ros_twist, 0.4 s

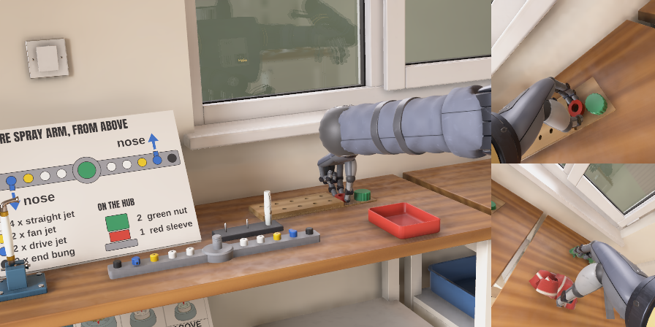R 559 -155 1052, 0 0 -100, 100 0 0, 96, tips 15 -12 123, 21 106 124, 4 106 125, -13 107 122, -28 104 102. L 742 270 820, 0 0 -100, -98 -18 0, 31, tips 15 -24 124, 24 -69 126, 6 -70 125, -10 -40 64, -21 -39 57. Base. Camera -806 761 1314, 96 -16 -24, -18 -98 -6

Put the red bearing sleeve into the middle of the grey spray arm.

right_twist: {linear: {x: 0.000, y: 0.000, z: 0.000}, angular: {x: 0.00, y: 0.00, z: 0.00}}
right_gripper: {position: 0.096}
right_thumb: {thumb_x: 0.000, thumb_y: 0.000, thumb_z: 0.000}
right_index: {index_x: 0.000, index_y: 0.000, index_z: 0.000}
right_middle: {middle_x: 0.000, middle_y: 0.000, middle_z: 0.000}
right_ring: {ring_x: 0.000, ring_y: 0.000, ring_z: 0.000}
right_little: {little_x: 0.000, little_y: 0.000, little_z: 0.000}
left_twist: {linear: {x: -0.007, y: 0.006, z: 0.133}, angular: {x: 0.00, y: 0.00, z: 0.01}}
left_gripper: {position: 0.016}
left_thumb: {thumb_x: 0.000, thumb_y: 0.000, thumb_z: 0.000}
left_index: {index_x: 0.000, index_y: 0.003, index_z: 0.000}
left_middle: {middle_x: 0.000, middle_y: 0.003, middle_z: 0.001}
left_ring: {ring_x: 0.000, ring_y: 0.000, ring_z: -0.007}
left_little: {little_x: 0.001, little_y: 0.000, little_z: -0.007}
cmd_vel: {linear: {x: 0.000, y: 0.000}, angular: {z: 0.000}}
